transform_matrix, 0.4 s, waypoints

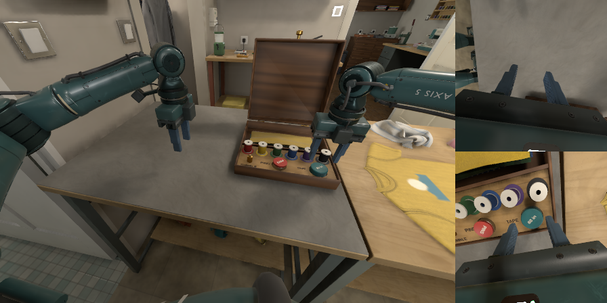R 536 -170 86, 4 1 -100, 0 -100 -1, 52. L 485 229 115, 0 1 -100, 100 -1 0, 49. Base. Head 12 38. Camera 114 18 395, 77 16 -61, 21 -98 0
right matrix: 0.999 -0.003 0.040 0.536 -0.003 -1.000 0.009 -0.170 0.040 -0.009 -0.999 0.086; gripper: 0.052
left matrix: 0.014 1.000 -0.003 0.485 1.000 -0.014 0.012 0.229 0.012 -0.003 -1.000 0.115; gripper: 0.049
base: 0.000 0.000 0.000
head: 0.208 0.662

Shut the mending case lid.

right matrix: 0.865 0.000 0.501 0.587 -0.003 -1.000 0.006 -0.153 0.501 -0.007 -0.865 0.196; gripper: 0.049
